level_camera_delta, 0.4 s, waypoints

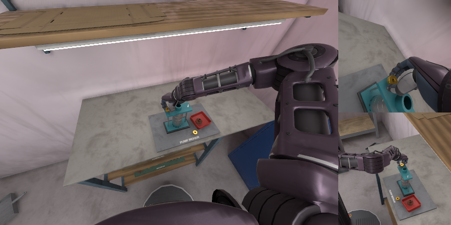R -6 434 365, 0 100 0, -69 0 73, 19, tips 12 23 105, 21 54 106, 5 56 106, -8 33 49, -18 33 45. Base. Head -7 52. Camera 1525, 0 78 62, 100 0 0

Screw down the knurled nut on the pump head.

R500500500500596500486t502514496i498491497m500491496r500501498l500501499 B500500500 E502500
